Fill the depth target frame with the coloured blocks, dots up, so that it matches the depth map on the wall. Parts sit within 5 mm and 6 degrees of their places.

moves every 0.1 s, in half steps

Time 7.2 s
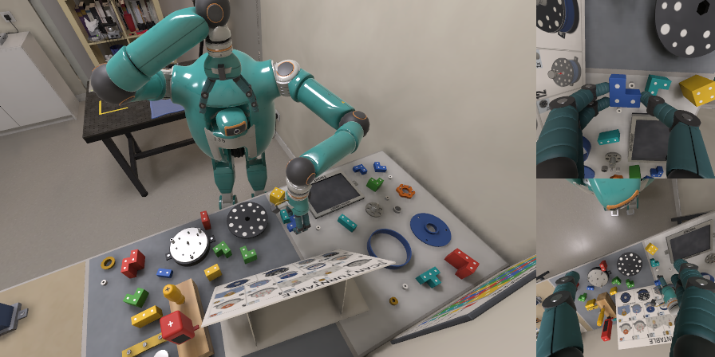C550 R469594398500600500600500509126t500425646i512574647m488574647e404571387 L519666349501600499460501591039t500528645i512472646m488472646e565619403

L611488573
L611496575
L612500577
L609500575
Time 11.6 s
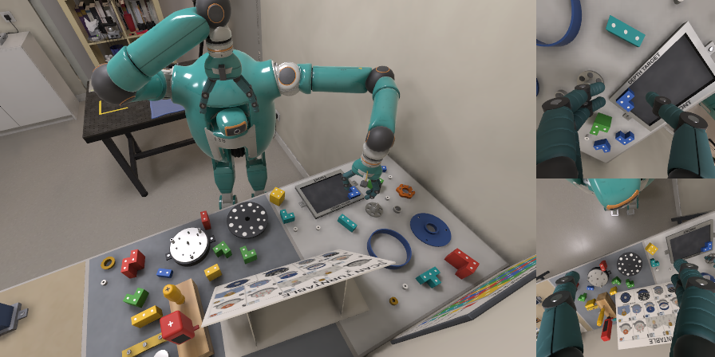C550 R470594398500600500600500509126t500425646i512574647m488574647e404571387 L574667375500600500406500535056t500537645i512464646m488464646e594606447

L480500452500404500500e486520452
L480502452500404500500
L479502448498406501500
L478512446498412501500
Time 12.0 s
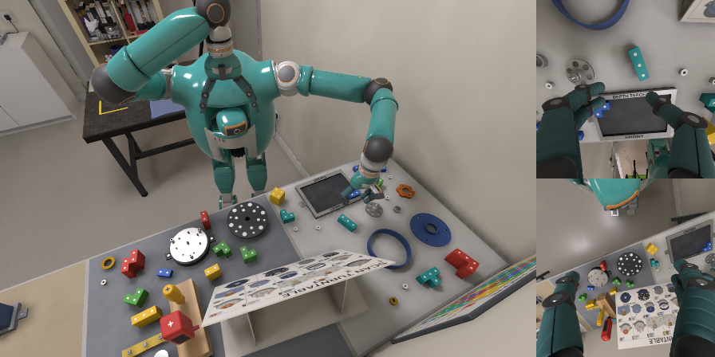C550 R470594398500600500600500509126t500425646i512574647m488574647e404571387 L569667364500600500406500466056t500537645i512464646m488464646e591611436

L479518448500424500500
L484528465500452500500
L492530482498478501500
L498526494
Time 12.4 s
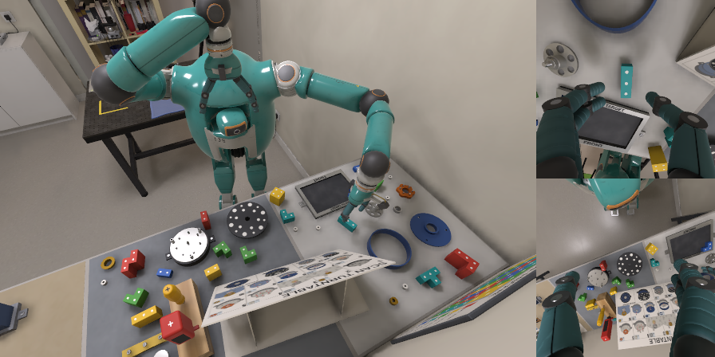C550 R470594398500600500600500509126t500425646i512574647m488574647e404571387 L566673356500600500426500433056t500537645i512464646m488464646e587616429

L500516500
hold
hold
hold
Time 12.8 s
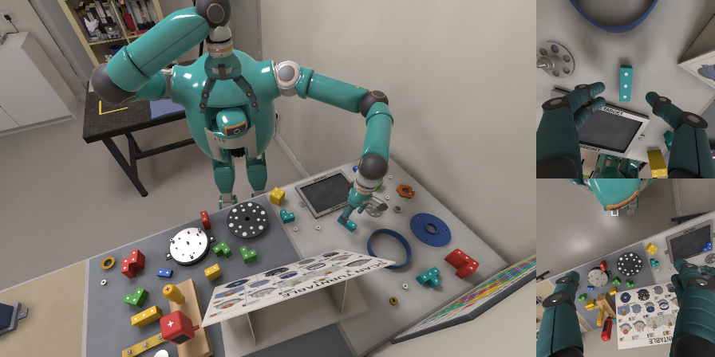C550 R470594398500600500600500509126t500425646i512574647m488574647e404571387 L566675356500600499426499433056t500537645i512464646m488464646e587617429

L500522500502500499500t500492500i500508500m500508500
L500544500t500488500i500512500m500512500
L500548500i500512500m500512500
L502534499t500497500i500502500m500502500
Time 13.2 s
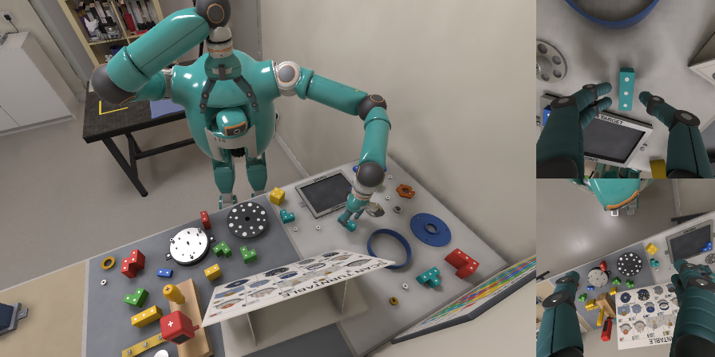C550 R470594398500600500600500509126t500425646i512574647m488574647e404571387 L566682356500600500426500433035t500527646i512474646m488474646e586620428

L500520500t500497500i500502500m500502500
L498512501t500497499i500502500m500502500
L500506500t500492498i500506499m500506499
Lt500498500i500501500m500501500
